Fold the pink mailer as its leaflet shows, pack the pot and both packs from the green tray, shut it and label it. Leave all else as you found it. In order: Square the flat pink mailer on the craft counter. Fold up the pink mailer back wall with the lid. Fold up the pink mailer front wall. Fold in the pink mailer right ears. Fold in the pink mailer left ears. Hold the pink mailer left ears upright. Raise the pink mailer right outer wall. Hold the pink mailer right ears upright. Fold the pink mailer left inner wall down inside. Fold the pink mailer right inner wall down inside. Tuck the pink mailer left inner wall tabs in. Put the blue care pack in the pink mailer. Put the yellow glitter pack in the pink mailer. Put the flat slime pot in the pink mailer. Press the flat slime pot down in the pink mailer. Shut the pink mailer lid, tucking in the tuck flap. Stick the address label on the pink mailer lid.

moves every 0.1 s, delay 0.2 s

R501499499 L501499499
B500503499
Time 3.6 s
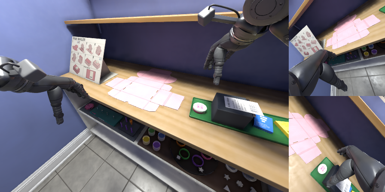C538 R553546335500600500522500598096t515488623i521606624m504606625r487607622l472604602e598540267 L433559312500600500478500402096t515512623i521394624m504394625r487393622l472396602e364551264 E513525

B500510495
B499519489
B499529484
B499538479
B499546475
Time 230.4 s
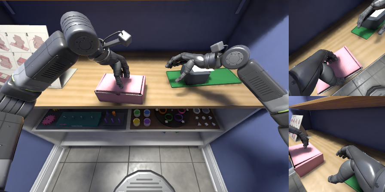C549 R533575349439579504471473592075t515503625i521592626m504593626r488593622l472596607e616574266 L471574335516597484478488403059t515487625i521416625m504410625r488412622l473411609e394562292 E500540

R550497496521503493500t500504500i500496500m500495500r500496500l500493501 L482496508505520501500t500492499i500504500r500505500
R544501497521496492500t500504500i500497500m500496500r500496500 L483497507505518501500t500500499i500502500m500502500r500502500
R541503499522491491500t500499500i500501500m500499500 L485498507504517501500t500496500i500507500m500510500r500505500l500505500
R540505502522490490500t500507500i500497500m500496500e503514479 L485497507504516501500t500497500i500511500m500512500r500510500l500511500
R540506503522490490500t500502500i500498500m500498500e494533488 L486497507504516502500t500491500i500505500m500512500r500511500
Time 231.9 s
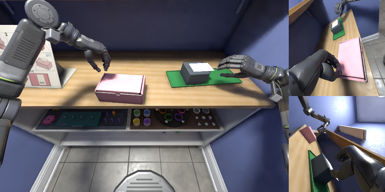C549 R588578354438554557432427495036t515523624i521573625m504573625r488574622l473576609e612590262 L447569348500600500408500462010t515467624i521442626m504442626r488442622l473439609e388563287 E500540

R499499499t500498500i501500500m500501500 L499499499500500500500t500495498i500504498m500502499
Rm500502500 L499500500t500498500i500501500m500500499
hold
Ri500502500
Lm500499501
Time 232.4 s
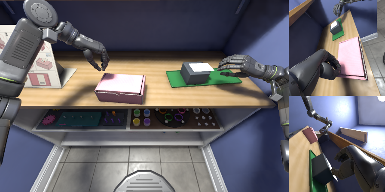C549 R588578354439555557431428494034t515523624i521572625m504573625r488574622l473575609e612589262 L447569348500600500407500462001t515462624i521446625m504445625r488444622l473442609e388563288 E500540

hold
R499498499
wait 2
R498500500r500499500
R496507507t500502500i500499500
R493516515t500507500i500497500m500498500r500498500l500498500
R493517521t500501500i499500500m499500500
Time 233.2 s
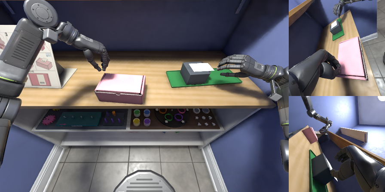C549 R588579355439555557431428495036t515521624i521573625m504573625r488573622l473575609e611590263 L447569348500600500407500462003t515462624i521445626m504444626r488444622l473442609e388563288 E500540

R493513523t500506499i500497500m500498500r500497500l500497500
R493506523t500499500i500499500m500498500
R493502522t500502500m500499500r500496500l500496500
R493500519t501508499i500496500m500498500
R494499516t500502500m500496500r500495500l500496500
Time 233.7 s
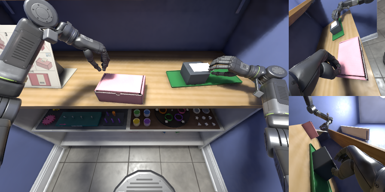C549 R584585367438555557431428494029t515526624i521570625m504571625r488569622l473572609e604587274 L447569348500600500407500462003t515462624i521445626m504444626r488444622l473442609e388563287 E500540

R497497509t500502501i500496500m500495500r500495500l500495500
R501495502t499500501i500496500m500493500r500494500l500495500
R502495499i500496500r500494500l500495500
R503495499t500504500i500496500m500495500r500494500l500495500
R502494499t500504500i500496500m500495500r500494500l500495500
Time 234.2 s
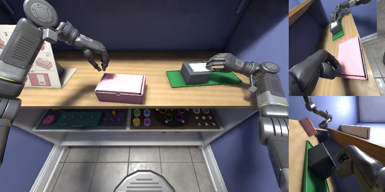C549 R584584371439555557431428495018t515530624i521564625m504563625r488561622l473565609e601583279 L447569348500600500407500462003t515462624i521445626m504444626r488444622l473442609e388563287 E500540

R502494499t500504500i500496500m500495500r500494500l500495500
Rt500504500i500496500m500495500r500494499l500495500
Rt500504500i500496500m500495500r500495499l500495500
Rt500504500i500496500m500495500l500494500
Rt500505500i500495500m500495500l500496500
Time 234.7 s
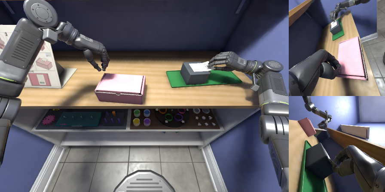C549 R585583371439555557431428495006t515536624i521558625m504556625r488552621l473557609e601581280 L447569348500600500407500462003t515462624i521445626m504444626r488444622l473442609e388563287 E500540

Rt500505500i500495500m500496500
R499497499t500505500
R498490499t500507497i500496498m500499499r500497500l500497500
R496482499t501514494i499493496m500497497
R495473498500500502500t502519491i499490495m501494496
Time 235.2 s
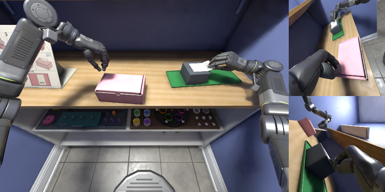C549 R585582371439555557431428495000t515540625i521554626m504552626r488550621l473552610e601581280 L447569348500600500407500462003t515462624i521445626m504444626r488444622l473442609e388563287 E500540

R495469498500500503500i499491496m501494497e504492500
R495464498500500504500t502515494r500498499
R494463498500500505500t501508497i499493498m500496499r500499500
R493461498500500506500
R494464498500500505500
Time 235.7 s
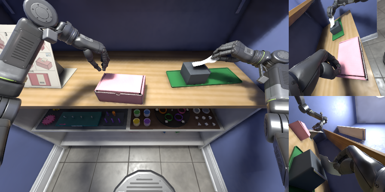C549 R582566371436552557435424495000t515543623i521553625m504551625r488547621l473550609e603578280 L447569348500600500407500462003t515462624i521445626m504444626r488444622l473442609e388563287 E500540

R496475498500500504500t502510496m500497498
hold
R499498499
hold
hold
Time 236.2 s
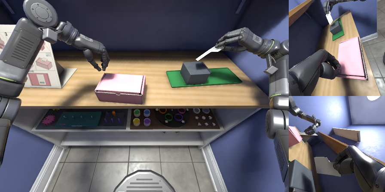C549 R581556371433548557439421495000t515543623i520553625m504550624r488547621l473550609e603576281 L447569348500600500407500462003t515462624i521445626m504444626r488444622l473442609e388563287 E500540

R485498495501504497500 L499499499
R471497490502508495500 L498499500
R462496486502510495500 L497499500
R457495485503512495500t502511496i500492497r500499500e512521474 L496499501
R448495484503514493500t502509497i500493497 L496499502
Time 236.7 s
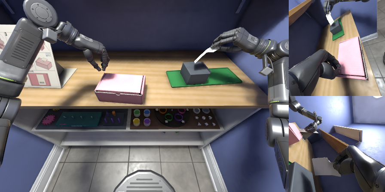C549 R572555368441551563435424500000t515543623i520553625m504550624r488547621l473550609e605584274 L446569348500600500407500462003t515462624i521445626m504444626r488444622l473442609e388563287 E500540

R441495481504516491500t502510496 L496500502
R439495480504517491500t502513495i499492496 L496500501
R442495481504515493500t502516494i499491496m501496498e514483493 L496500501
R448495483504513494500t502515494e504487504 L496499502
R455497485504511495500i500490496e488503515 L497499502
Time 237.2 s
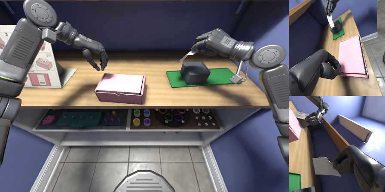C549 R544554361468553578426434515000t515543623i520553625m504551624r488546621l473550609e613584265 L445570350500600500407500462003t515462624i521445626m504444626r488444622l473442609e388563288 E500540

R453498486503513496500t502512495i500491496e468522526 L498499501
R450499485503516496500t501508497i500492497m500497499e450531535 L497500501
R445497484504518497500t501509496e436530539 L496500501
R440498483504519496500t501511496i499492497m500496498e424523541 L496500502
R438499482503520496500t502514494i499491496e417514537 L496499502
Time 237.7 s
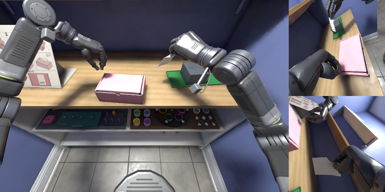C549 R520554354493551586427439530000t515543623i521553625m504551625r488546621l473550609e595593278 L443570351500600500407500462003t515462624i521445626m504444626r488444622l473442609e388562288 E500540

R438501482503521496500t502515494i499490496m500495497e418503532 L496499501
R440503481504521496500e426490527 L497499501
R446506483506519496500e436488518 L497500501
R451508485509518497500e439493509 L498499502
R456510487510518497500e445492504 L498499502
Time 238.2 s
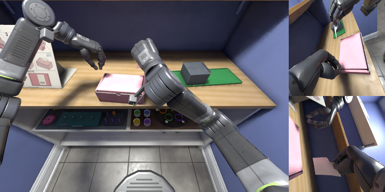C549 R490556345526544586437440550000t515543623i521553625m504550624r488546621l473550609e557594294 L441570353500600500407500462003t515462624i521445626m504444626r488444622l473442609e389562288 E500540

R459512488511518497500e452482505 L498499502
R459513488512517497500e454474505 L498499502
R465513490510515498500e458476502 L498499501
R479507494506509499500e473485500
hold
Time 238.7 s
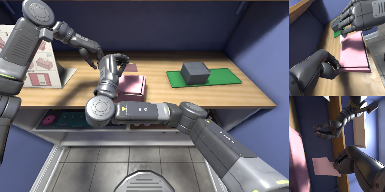C549 R470562339554526580450433555000t515543623i521553625m504550624r488546621l473550609e531585296 L440571354500600500407500462003t515462624i521445626m504444626r488444622l473442609e389562288 E500540

R502499500500500500500t502514495m501496498
Rt501509497i499493497m501497499 L502499499500501501500
hold
R501499499 L500499499500500500500
hold
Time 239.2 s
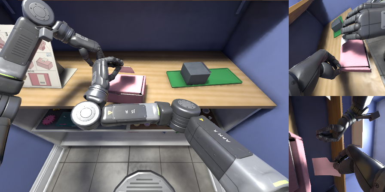C549 R468562339556524579452432555000t515543624i521553625m504551625r488546621l473550609e529583296 L440571354500600500407500463003t515462624i521445626m504444626r488444622l473442609e389562288 E500540

R502504501e503498502 L510499502
R503510504e505499502 L523501505
R504511505 L523501504
R503507502 L512500501
R501504499
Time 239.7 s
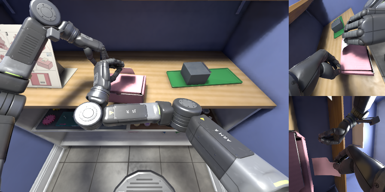C549 R469566341556525579452432555000t515543624i521553625m505551625r488546621l473550609e530583296 L446571356500600500407500463003t515462624i521445626m504444626r488444622l473442609e393562290 E500540

R499503498
R500506495 L506499499
R500509491 L515501499
R501511488 L521503499
R500512488502500500500 L522504498
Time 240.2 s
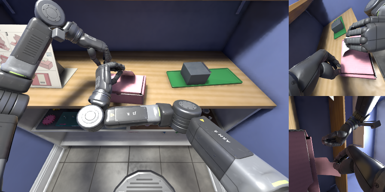C549 R468569339556524579451432555000t515543624i521553625m505551625r488546621l473550609e531585295 L449572356500600500407500462003t515462624i521445626m504444626r488444622l473442609e394562291 E500540

R500513489 L521503498e506500504
R500514491502500499500 L520503498
R500510493502500500500e500510495 L515501499
Re500507496
hold
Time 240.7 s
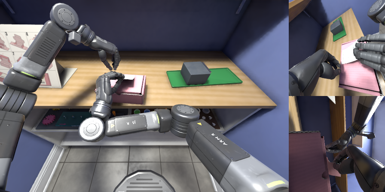C549 R468576334556522580451431553000t515543624i521553625m505551625r488546621l473550609e530590293 L458574355500600500407500463003t515462624i521445626m504444626r488444622l473442609e398562293 E500540

L501499499
L501499499
hold
hold
R503499500 L502498499
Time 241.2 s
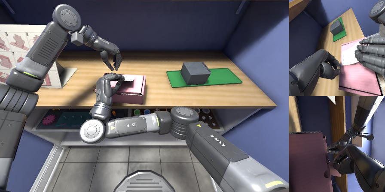C549 R468576334556522580451431553000t515543624i521553625m505551625r488546621l473550609e530591293 L459574355500600500407500462003t515462624i521445626m504444626r488444622l473442609e398563293 E500540

L502498498
hold
hold
L501498499
hold
R502499499 L505499499
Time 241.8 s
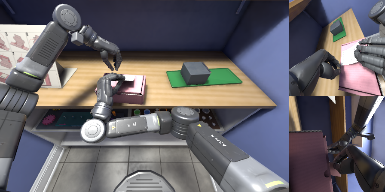C549 R468576335556522580451431553000t515543624i521553625m505551625r488546621l473550609e531591293 L459574355500600500407500463003t515462624i521445626m504444626r488444622l473442609e398562293 E500540

Rt502508497m500496498 L521504497
L536509496500499500500
R501499499 L537516495
L527521495
L515520496
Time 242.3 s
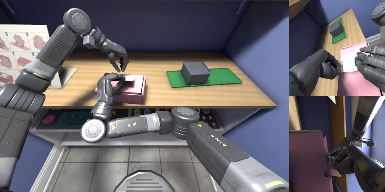C549 R468576335556522580451431553000t516542624i521553625m504550625r488546621l473550609e531591293 L470577354500600500408500462003t515462624i521445626m504444626r488444622l473442609e402565296 E500540

Rt501507498i499494498m500497499 L507514497
R500497500t500502499i500498499m500499499 L502507498
R499496500t499500500i500501500m500501500 Lt500499500
R499495501t500499500i500502500m500502500r500502500l500502500
R498495501t500501499i500501500m500501500r500501500l500501500 Li501499500
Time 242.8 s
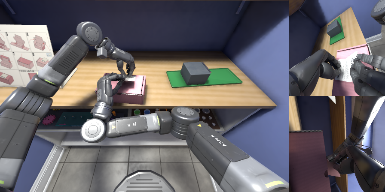C549 R468576335556522580451431553000t516541624i521553625m504551625r488546621l473550609e530591293 L474583353500600500408500462003t515463625i521446626m504444625r488444622l473442609e403568296 E500540

R498495501t500501499i500501500m500501500r500501500l500501500
R498497500t499498499i500504500m500504500r500504500l500504500
R498503496496499500500t499492499i500510500m500512500r500517502l500512500 Li500499500m500501500
R499509492493499500500t499489499i500510500m500512500r500514500l499516500 Lt500498499
R500508493495500500500t499489499m500509500l500511500 Lt500497499
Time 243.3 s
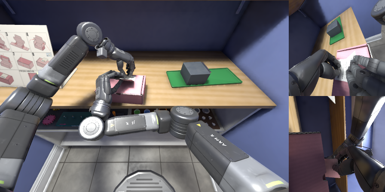C549 R467576336556523580451432554007t515535624i521558625m504556625r488553622l473556609e529590293 L474583353500600500408500462003t515463625i522445626m504445625r488444622l473442609e403568296 E500540

Rt499491500i500503501r500506499l500507500
Rt498493500l500502500 Lm500499500
R502499499t497495501
Li499500500
Rt496497501
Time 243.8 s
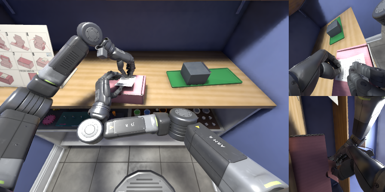C549 R466578334555527579451434557025t517525623i521565626m504565625r488566621l473568610e529592292 L474583353501600500408501462000t515461624i521445625m504445625r488444622l473442609e404568296 E500540

Lt500500501m500499501
Rt496498501 Li500499500
Rt496499501 Lt500501500
Rt497499501 Lm500498501
L501502501500501501500
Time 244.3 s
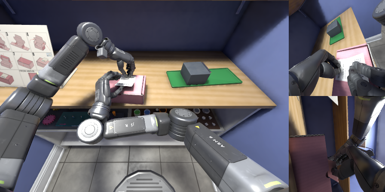C549 R466578334555527579451434557025t515526624i521565626m504565625r488566621l472568610e529592292 L474583353501600500408501462000t515460624i521445625m504445625r488444622l473442609e404568296 E500540

R502499497t501501500i500499500r500499500 L500501501t499502500
R501499489t502504500 L500501501
R501500482499498504500
R504502479498491511500
R508504482496486518500e523515497 Lt499501501i501500501
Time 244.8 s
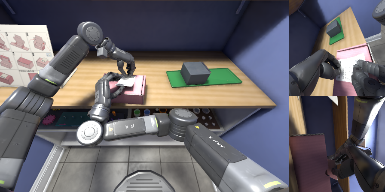C549 R467578330554528579452433557022t514528625i521564626m504565625r488565621l472568610e528593291 L474583354500600500407500463001t515462624i521445625m504445625r488444622l473442609e404568296 E500540

R511507484496483522500e532518496
R512508485496482523500e536520494 Lm500497502
R512509485496481523500e540521491 Li500499500
R512509485495481524500e542519489
R511509485495482524500 Lm500498501
